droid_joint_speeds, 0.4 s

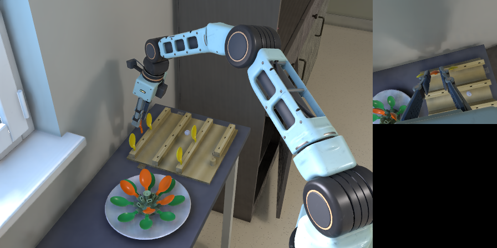R joints 44 61 21 60 -11 45 -30, 655 -367 117, 31 -1 -95, 1 -100 1, 29. Torso joints 370. Base. Camera 81 586 968, 31 -72 -62, -92 -39 0

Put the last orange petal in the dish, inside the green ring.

[-0.21, -0.37, -0.04, 0.34, -0.18, 0.21, -0.10, 0.80, 0.000, 0.000, 0.000, 0.000]
